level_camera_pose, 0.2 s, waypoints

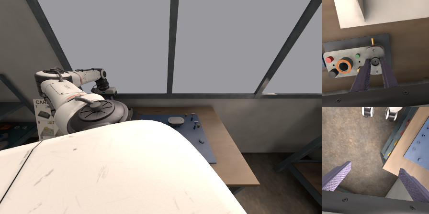R 347 164 46, 0 100 0, -34 0 94, 128. L -362 495 618, 0 100 0, -100 0 -1, 25. Base. Head 70 38. Camera 587, 0 61 79, 100 0 0
R587541261500600500466500594128 L410624404500600500400500499025 B500500500 E500500

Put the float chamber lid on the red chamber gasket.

L410624404500600500400500500035
